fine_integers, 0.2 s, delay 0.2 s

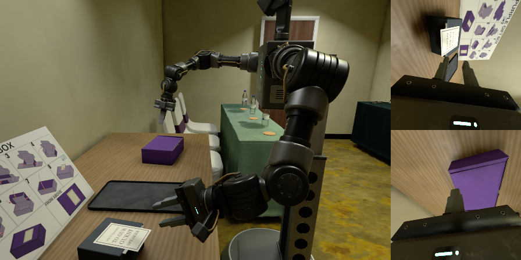R 650 -94 983, 18 23 -96, -98 8 -17, 0. L 400 721 961, 89 -18 -43, 40 -16 90, 33. Base. Camera 246 1196 1299, 15 -95 -26, -99 -16 1
65021,-9378,98310,-19490,20731,591,0,39997,72112,96085,17079,12868,8976,3311,0,0,0

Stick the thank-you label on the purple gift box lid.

64986,-9317,98333,-19492,20730,585,0,40333,72906,95356,15402,13107,9848,3311,9,0,0
